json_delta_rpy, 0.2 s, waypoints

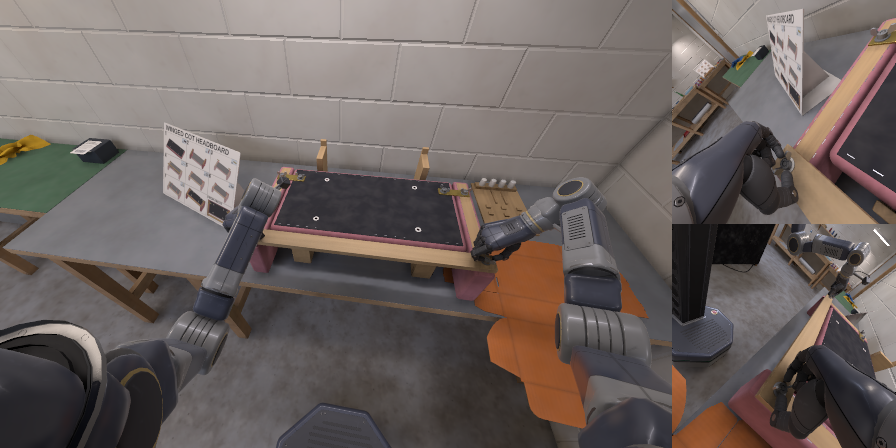R 546 -326 172, 0 0 -100, -19 98 0, 11, tips 17 28 106, 18 63 108, 6 44 74, -10 40 66, -21 39 60. L 537 331 169, 0 0 -100, -38 -92 0, 11, tips 18 -28 107, 18 -63 108, 6 -44 74, -10 -40 66, -21 -39 60. Base. Camera 112 12 739, 66 10 -75, 16 -99 0

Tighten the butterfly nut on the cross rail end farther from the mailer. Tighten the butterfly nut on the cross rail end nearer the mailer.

{"right": {"position": {"x": 0.2, "y": 0.0, "z": 0.1}, "rotation": {"roll": 0.0, "pitch": -0.1, "yaw": -0.3}, "grip": 0.07, "thumb": {"thumb_x": -0.3, "thumb_y": 2.9, "thumb_z": -0.2}, "index": {"index_x": -0.1, "index_y": -1.9, "index_z": -0.5}, "middle": {"middle_x": 0.0, "middle_y": -0.7, "middle_z": 0.3}, "ring": {"ring_x": 0.0, "ring_y": 0.0, "ring_z": -0.5}, "little": {"little_x": -0.4, "little_y": 0.1, "little_z": 0.2}}, "left": {"position": {"x": 0.1, "y": -0.2, "z": 0.0}, "rotation": {"roll": 0.0, "pitch": 0.0, "yaw": -0.1}, "grip": 0.08, "thumb": {"thumb_x": 0.3, "thumb_y": -1.4, "thumb_z": 0.0}, "index": {"index_x": -0.5, "index_y": 0.6, "index_z": -0.2}, "middle": {"middle_x": 0.0, "middle_y": -0.3, "middle_z": 0.3}, "ring": {"ring_x": -0.1, "ring_y": -0.6, "ring_z": -0.1}, "little": {"little_x": 0.2, "little_y": 0.1, "little_z": 0.0}}, "base": {"forward": -0.8, "left": -0.5, "turn_left": 0.0}}
